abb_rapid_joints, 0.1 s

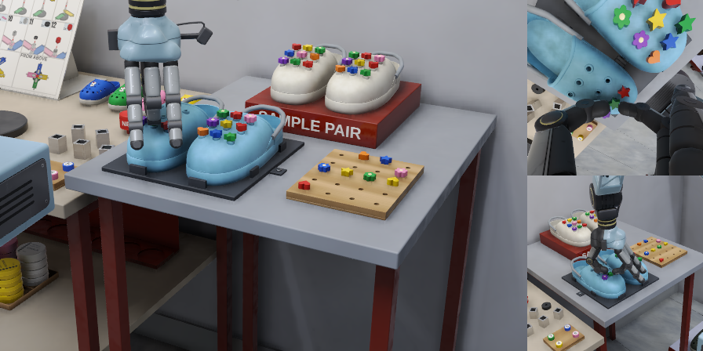R joints -34 39 -41 117 39 39 116, 629 5 928, -1 -1 -100, -86 -51 2, 12, tips 0 -20 158, 30 105 172, 0 15 161, -30 109 170. Torso joints 532. Camera -504 -618 1386, 86 32 -40, 36 -93 1
MoveAbsJ [-33.9,38.8,-41.5,117.3,39.3,39.4,116.0], vmax, fine, tool0;
g_MoveTo 11.8;
Set_thumb [0.0,-20.3,158.1];
Set_index [30.3,105.4,171.9];
Set_middle [0.0,14.8,160.6];
Set_ring [-30.3,108.7,169.8];
Set_torso [532.1];

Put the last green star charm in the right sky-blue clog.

MoveAbsJ [-33.9,38.8,-41.5,117.3,39.2,39.5,116.0], vmax, fine, tool0;
g_MoveTo 13.5;
Set_thumb [0.0,-21.2,158.1];
Set_index [30.3,108.0,170.4];
Set_middle [0.0,15.8,160.5];
Set_ring [-30.3,110.8,168.6];
